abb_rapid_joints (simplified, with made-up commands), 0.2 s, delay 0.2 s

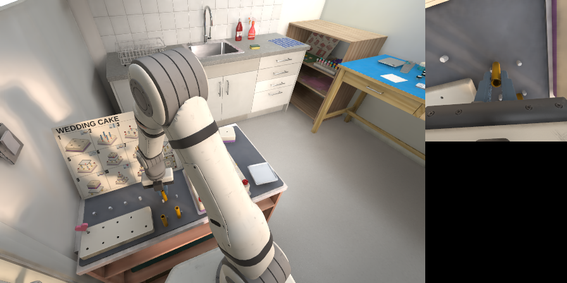R joints -23 29 125 0 26 31, 452 167 73, 0 0 -100, -14 -99 0, 15. Torso joints 508. Base. Camera 1 120 744, 68 -26 -69, -36 -93 0
MoveAbsJ [-23.0,28.9,124.6,-0.1,26.3,31.4], v10, fine, tool0;
g_MoveTo 14.6;
Set_torso [508.3];
Set_base [0.0,0.0,0.0];

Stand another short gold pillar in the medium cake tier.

MoveAbsJ [-22.9,22.4,123.8,-0.1,33.6,31.3], v200, fine, tool0;
g_MoveTo 9.7;
